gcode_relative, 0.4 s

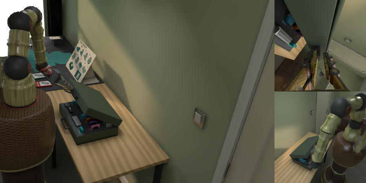R 388 185 269, 36 -89 -30, 56 -5 83, 15. Base. Camera -272 -1371 1209, 54 69 -48, 82 -57 10

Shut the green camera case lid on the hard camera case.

G91 G1 X-38.1 Y5.8 Z-70.3 A-4.2 B-13.9 C-6.8 S14.9
